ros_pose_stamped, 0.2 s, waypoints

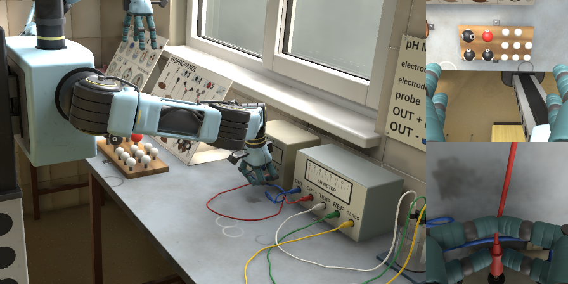R 595 -101 19, 18 0 -98, -1 100 0, 0, tips 19 -5 108, 19 6 108, -19 11 107, -19 -12 107. L 381 266 377, 0 0 -100, 0 -100 0, 112, tips 19 66 131, 19 -66 131, -19 -66 131, -19 66 131. Base. Camera -249 -1173 663, 50 79 -36, 85 -52 5
right_pose: {position: {x: 0.5949, y: -0.1010, z: 0.0190}, orientation: {x: -0.003, y: 0.996, z: 0.000, w: 0.092}}
right_gripper: {position: 0.0000}
right_thumb: {thumb_x: 0.0186, thumb_y: -0.0046, thumb_z: 0.1081}
right_index: {index_x: 0.0186, index_y: 0.0063, index_z: 0.1080}
right_middle: {middle_x: -0.0186, middle_y: 0.0105, middle_z: 0.1075}
right_ring: {ring_x: -0.0186, ring_y: -0.0118, ring_z: 0.1073}
left_pose: {position: {x: 0.3807, y: 0.2657, z: 0.3766}, orientation: {x: 1.000, y: 0.000, z: -0.001, w: 0.000}}
left_gripper: {position: 0.1117}
left_thumb: {thumb_x: 0.0186, thumb_y: 0.0661, thumb_z: 0.1310}
left_index: {index_x: 0.0186, index_y: -0.0661, index_z: 0.1311}
left_middle: {middle_x: -0.0186, middle_y: -0.0661, middle_z: 0.1311}
left_ring: {ring_x: -0.0186, ring_y: 0.0661, ring_z: 0.1310}
base: {forward: 0.0000, left: 0.0000, turn_left: 0.000}

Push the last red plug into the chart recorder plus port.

right_pose: {position: {x: 0.6010, y: -0.1005, z: 0.0173}, orientation: {x: -0.003, y: 0.996, z: 0.000, w: 0.093}}
right_gripper: {position: 0.0003}
right_thumb: {thumb_x: 0.0186, thumb_y: 0.0097, thumb_z: 0.0940}
right_index: {index_x: 0.0186, index_y: -0.0145, index_z: 0.0861}
right_middle: {middle_x: -0.0186, middle_y: -0.0102, middle_z: 0.0877}
right_ring: {ring_x: -0.0186, ring_y: 0.0090, ring_z: 0.0870}
left_pose: {position: {x: 0.3806, y: 0.2656, z: 0.3766}, orientation: {x: 1.000, y: 0.000, z: -0.001, w: 0.000}}
base: {forward: -0.0001, left: 0.0000, turn_left: 0.000}
